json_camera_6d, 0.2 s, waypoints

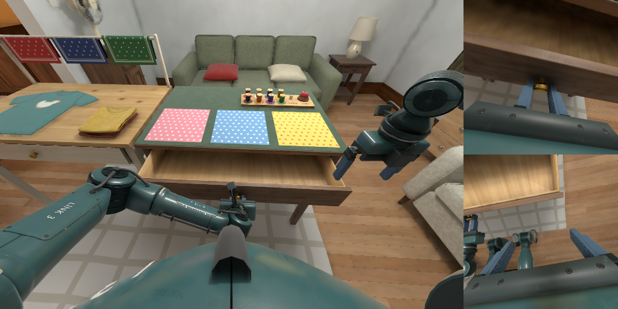R 326 50 416, 0 71 71, 100 0 0, 110. L 22 164 617, 5 -9 99, 100 5 -4, 27. Base. Head 0 45. Camera 1246, 0 -71 -71
{"right": {"position": [0.326, 0.050, 0.416], "rotation": [-0.002, -0.707, 0.707, 1.000, -0.001, 0.002], "gripper": 0.110}, "left": {"position": [0.022, 0.164, 0.617], "rotation": [0.043, -0.995, -0.091, 0.998, 0.047, -0.043], "gripper": 0.027}, "base": [0.000, 0.000, 0.000], "head": [-0.001, 0.786]}

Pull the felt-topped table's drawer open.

{"right": {"position": [0.326, 0.050, 0.416], "rotation": [-0.002, -0.707, 0.707, 1.000, -0.001, 0.002], "gripper": 0.110}, "left": {"position": [0.021, 0.175, 0.606], "rotation": [0.043, -0.995, -0.088, 0.998, 0.047, -0.042], "gripper": 0.000}, "base": [0.000, 0.000, 0.000], "head": [-0.002, 0.785]}
